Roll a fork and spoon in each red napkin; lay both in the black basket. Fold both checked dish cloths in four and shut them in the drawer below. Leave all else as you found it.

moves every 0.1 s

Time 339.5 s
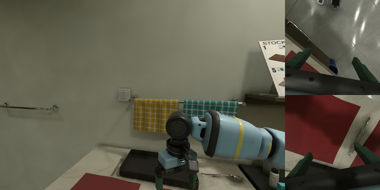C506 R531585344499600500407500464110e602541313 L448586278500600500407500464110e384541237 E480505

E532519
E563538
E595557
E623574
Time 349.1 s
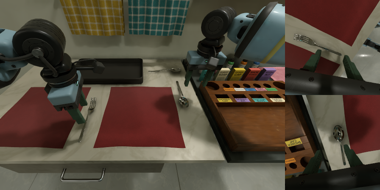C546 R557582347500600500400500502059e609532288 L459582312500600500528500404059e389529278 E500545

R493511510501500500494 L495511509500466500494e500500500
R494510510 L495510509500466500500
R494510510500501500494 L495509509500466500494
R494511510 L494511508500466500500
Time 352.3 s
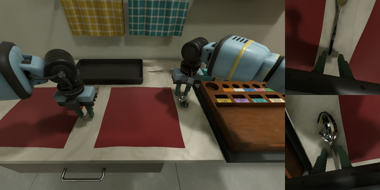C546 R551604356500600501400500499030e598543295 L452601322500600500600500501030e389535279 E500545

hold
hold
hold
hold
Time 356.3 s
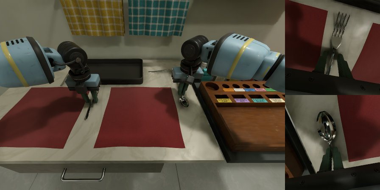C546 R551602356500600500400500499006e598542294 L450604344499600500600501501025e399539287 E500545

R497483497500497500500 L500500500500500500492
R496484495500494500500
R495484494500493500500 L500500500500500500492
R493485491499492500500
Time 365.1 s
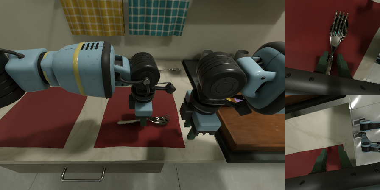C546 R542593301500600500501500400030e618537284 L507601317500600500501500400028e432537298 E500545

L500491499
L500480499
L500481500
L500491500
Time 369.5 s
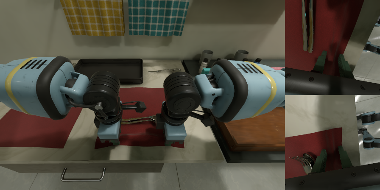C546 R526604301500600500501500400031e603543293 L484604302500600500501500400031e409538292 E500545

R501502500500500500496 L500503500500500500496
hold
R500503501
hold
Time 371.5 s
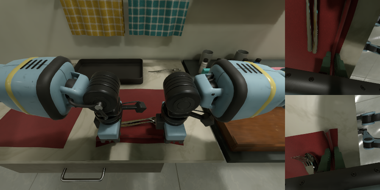C546 R526604301500600500501500400011e603543293 L484604302500600500501500400011e409538292 E500545

R501503500500500500497 L500503501500500500497
hold
hold
hold
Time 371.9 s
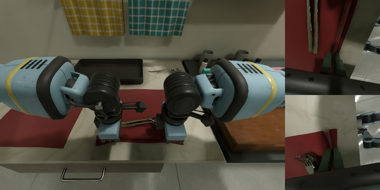C546 R526604301500600500501500400008e603543293 L484604302500600500501500400008e409538292 E500545

R500503501500500500497 L500503500500500500497
hold
R501503500
hold
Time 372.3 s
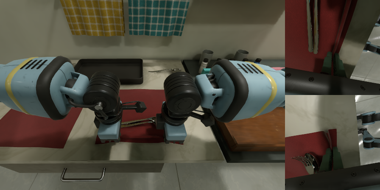C546 R526604301499600500501500400006e603543292 L484604302500600500501500400007e409538292 E500545

R501503500500500499497 L499503500500500500497
hold
hold
hold
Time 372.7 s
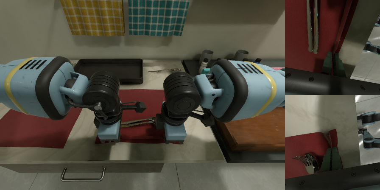C546 R526604301500600500501500400002e603543293 L484604302500600500501500400006e408538292 E500545

R501503500500500500497
hold
hold
R501497501499500499500 L500497501500500501500
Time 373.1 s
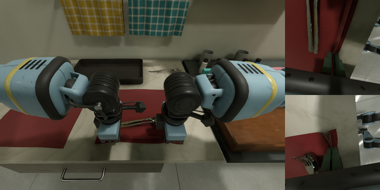C546 R526604301500600500501500400002e603543292 L484604302500600500501500400006e408538292 E500545

R501491502 L499492501499500501500
R500487504496500500500 L500488503496500501500
R500487505492500500500 L500488505493500500500
R500489506491500499500 L500488506491500500500
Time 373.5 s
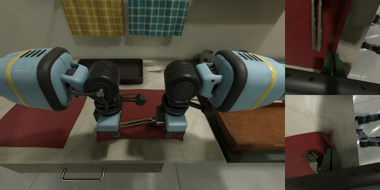C546 R527599303500600492500492400002e603541293 L484599303500600493501493400006e409536292 E500545

R499489507491500500500 L500489507490500500500
R500490509490500500500 L500490509489500500500
R501492512489500500500 L500491512489500500500
R500493515488500500500 L500492515489500500500
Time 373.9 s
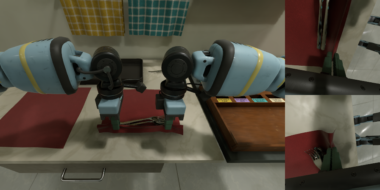C546 R526594307500597476501476403002e600541294 L484595308500597477501477403006e412537293 E500545

R500493515488500500500 L500493515489500500500
R500496515490500500500 L500496515490500500500
R500499515491500500500 L500499515491500500500
R500501515491500500500 L500501515491500500500
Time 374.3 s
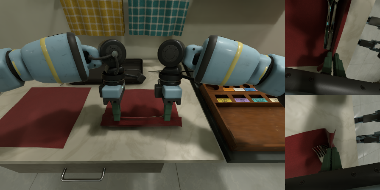C546 R526593314500592462501462408002e594543296 L484594315500592462501462408006e417539295 E500545

R500502515491500500500 L501501515491500500500
R500501515491500499500 L500501516491500500500
R500501514492500499500e480501505 L500501514492500500500
R500501508495500500500 L500501508495500500500
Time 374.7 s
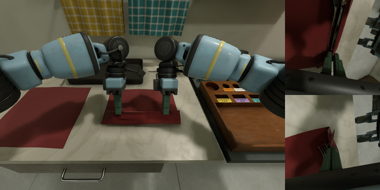C546 R526593320501587450500450413002e586545298 L484594321500587450501450413006e425542297 E500545

hold
hold
hold
hold
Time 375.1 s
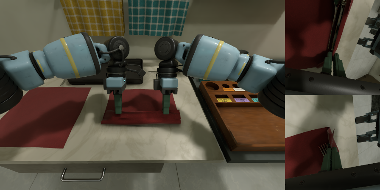C546 R526593320501586450500450414002e585545298 L484594321500587450501450413006e426542298 E500545

hold
R500502508497500500500e490497502 L500502508497500500500
R500505516494500500500e478496504 L500505516494500500500e522503504
R499506519493500500500e471501504 L500507519493500500500e528502505
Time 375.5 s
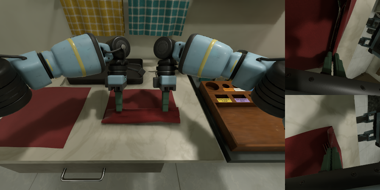C546 R526595325500583445500445417002e581544299 L484595325500583445501445417006e431543299 E500545

R500506518493500500500 L500506517494500500500e529501504
R500507512495500500500 L501507512495500500500e526503502
R500508507497500499500 L501507508497500500500e518508501
R500509505497500499500 L500508505497501500500e515510500
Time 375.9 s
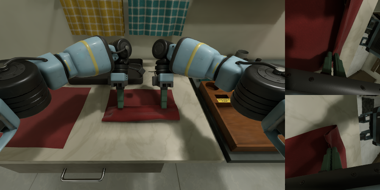C546 R526598330501579439500439421002e570547300 L484598330500579439501439421006e441545300 E500545

R500510505497500500500 L499510505497501500500e517509500
R500509505497499500500 L500509506497500500500
R500508505497500500500 L500508505
L500505503499500500500
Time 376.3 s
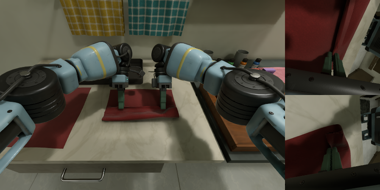C546 R526602332500576435500435424002e561550299 L484602332500577436501436423006e449549299 E500545

hold
hold
hold
hold
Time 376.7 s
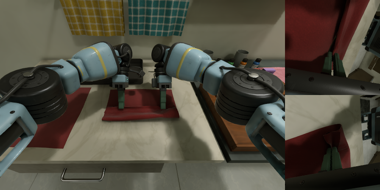C546 R526601332501576435500435424002e561550299 L484602332500577436501436423006e450549299 E500545

R500500500500500500510 L500500500500500500503
R500499500501500500514 L500499500501500500510
hold
R500500501502500500503 L500499500502500500503
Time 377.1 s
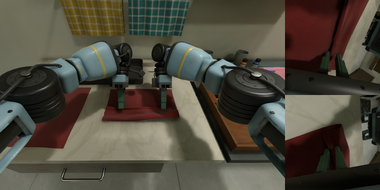C546 R526601332501577436500436423018e562549299 L484602332500577437501437423019e449549299 E500545

R500496503505500500500e511488501 L500495503505500500500
R500492505509500500503 L500492506508500500503
R500489506510500500500 L500490506510500500500
R500490506510500500506 L500490505511500500506
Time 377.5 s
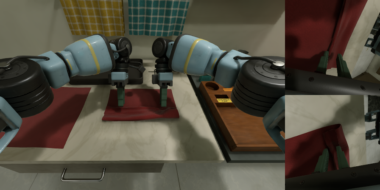C546 R526598334501585447500447415027e568543300 L484598335500585447501447415028e443544300 E500545

R500491504512500500500 L499491503512500500500
R500492499513500500506 L500492499513500500506
R500491497514500500500 L500492497513499500500
R500491497514500500506 L500491496513499500506
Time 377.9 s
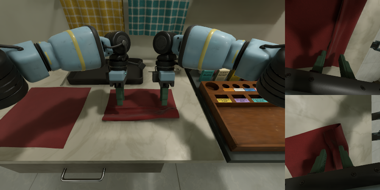C546 R526594334501594465500465406039e578536299 L484595334500594465501465406040e432537299 E500545

R500492497514500501500 L500491497514500500500
R500493497513500501500e519483494 L500493497513500500500e482484495
R500495498 L500496498508500500500e489489496
R500498499502500500500 L500498499e496496499
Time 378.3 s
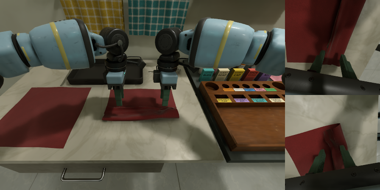C546 R526591333500598479500479402040e586530297 L484592333500598480501480402040e425531297 E500545

hold
hold
R498500496507500500505 L502500496506500500505
R495500491513500500510 L504501491513500500510
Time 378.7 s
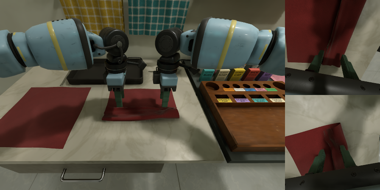C546 R526591332500599485500485401048e588529296 L485592332499599486501486401050e423530296 E500545

R494499488515500500500 L504500488515500500500
R494500488515500500505 L504500488515500500505
R495500489515500500500 L504500489515500500500
R495500490514500500500e506485494 L505500489514500500500
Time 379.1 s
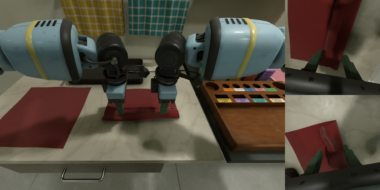C546 R523591327500600508500508400055e593524293 L487592327499600509501509400055e417526293 E500545

R497499493509500500500e502488496 L503500493509500500500
Re501498499
hold
R500501501
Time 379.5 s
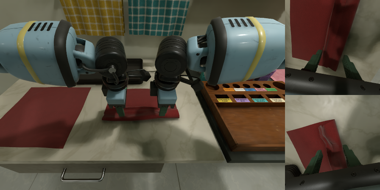C546 R523591325500599513500513401055e594521292 L487592326500599514501514401055e416525292 E500545

R499501500501500500506 L500500500501500500505
R498505499505499500500 L502504499505500500500
R498509499509499500509 L504509498509500500510e503496500
R498511499511500500500 L505511498511500500500
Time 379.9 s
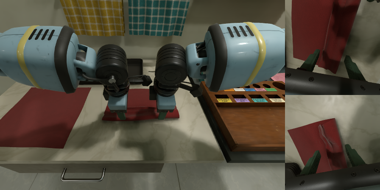C546 R522594325500597523501523403066e594522292 L489595325499597523501523403066e416524292 E500545

R497511499511500500500 L505511498511500500500
R498512499507500500500 L503512498
R499511500 L501512500502500500500
R500512500 L500512501
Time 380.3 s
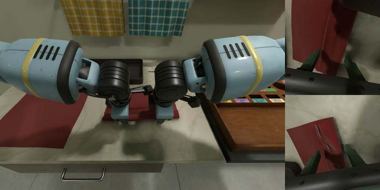C546 R521599325500595531501531405066e594523293 L490600325500595531501531405066e417525293 E500545

R500511500 L500512500
R500507500
L500503500
hold
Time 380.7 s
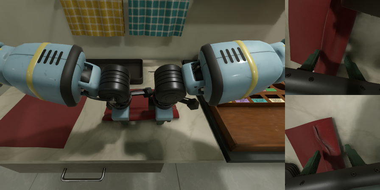C546 R521601325500595531501531405065e594525294 L490602325500595531501531405066e417527294 E500545

hold
R500503501500500500496 L500504501500500501495
R500503503 L500504502
R500503505500500500495 L500504504501500501495
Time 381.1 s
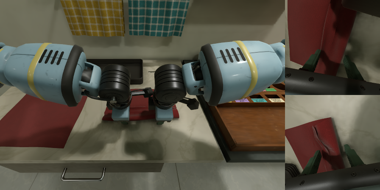C546 R521601325500595530501530405057e594525294 L490602326500595530501530405055e417527294 E500545

R500503506 L500504504
R500503505501501499495 L499504504500500501495
R500503506 L499505505
R499503505501500500495e498497500 L499504505501500501495
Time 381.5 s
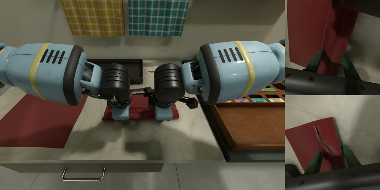C546 R521602326500595530501530405048e593525294 L490602326500596530501530404046e417528294 E500545

R499503506 L499505506
R500503506501501500495 L500504505501500501495
L500505506
R500503504 L500504505502500501495
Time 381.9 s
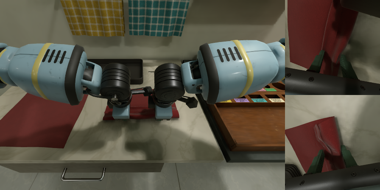C546 R521602327500595530500530405044e593525294 L490603327500596530501530404037e418528294 E500545

hold
R500503504501500499500 L499504502501500501497
hold
R500502504501500500497
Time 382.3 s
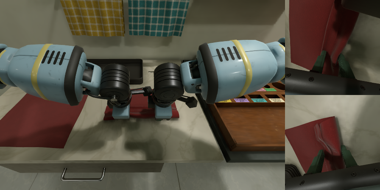C546 R521602327500596529501529404044e593525294 L490603328501595531501531405034e417528294 E500545

hold
R500502503501500500495 L499503502500500502495
hold
R500501501501500499495 L499503502501500501495
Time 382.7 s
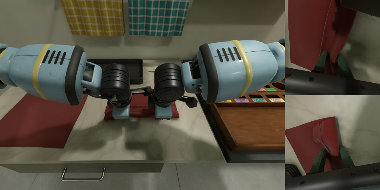C546 R521602328500595530501530405032e593525294 L490603328500595530501530405024e418528294 E500545

hold
R500500500500500500497
L499503502
R500500500
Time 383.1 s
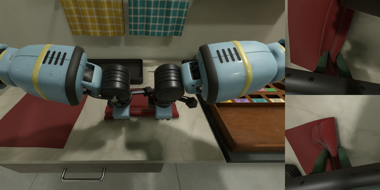C546 R521602328500595530501530405029e593525294 L490603328500595531501531405025e418528294 E500545

R500500500500500499496 L499503502500500501495
R500500499
L499502501500500501495
hold
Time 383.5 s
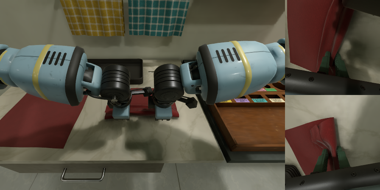C546 R522603327501595530501530405025e593525294 L490603328500595531500531405015e418528294 E500545

L499502501
hold
R500499500501500501495 L499502501500499501495
hold
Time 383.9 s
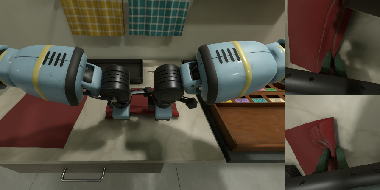C546 R522603327500595530500530405020e593525294 L490603328501595532500532405010e417529294 E500545

R500499499500500500500 L498502501
hold
L498502501
R500499500501499501495 L498502501499499502497
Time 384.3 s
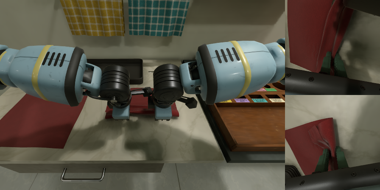C546 R522603327501595530500530405015e592525294 L490603328501595532500532405005e417529294 E500545

L498502501499499502505
R500499500500500501495
L498502501499499501497
R500499500
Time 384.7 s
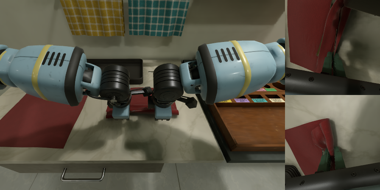C546 R522602327501596530500530404012e592525294 L490603328501595532500532405005e417529294 E500545

hold
R500499500501499501497 L498503500498499502503
hold
hold
